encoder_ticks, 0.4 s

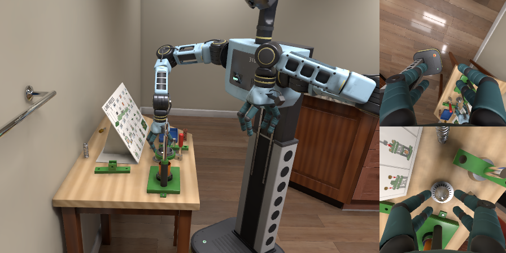R joints 75 59 -111 114 -113 64 70, 372 -233 828, -1 -1 -100, -99 13 1, 40, tips 19 -28 131, 19 28 131, -19 28 131, -19 -28 131. L joints 84 86 -63 140 -74 104 46, 303 278 1115, -1 0 -100, 98 -18 -1, 54, tips 18 35 131, 19 -35 131, -19 -36 131, -19 35 131. Torso joints 762. Base. Camera 931 864 1455, -50 -77 -39, -85 52 6
2899,2714,783,3348,758,2772,2848,40,19,-28,131,19,28,131,-19,28,131,-19,-28,131,2999,3021,1334,3645,1209,3230,2574,54,18,35,131,19,-35,131,-19,-36,131,-19,35,131,762,0,0,2048

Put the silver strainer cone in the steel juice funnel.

2883,2697,779,3326,747,2756,2853,40,19,-28,131,19,28,132,-19,28,132,-19,-28,131,2999,3021,1334,3645,1209,3230,2574,54,18,35,131,19,-35,131,-19,-35,131,-19,35,131,761,0,0,2048
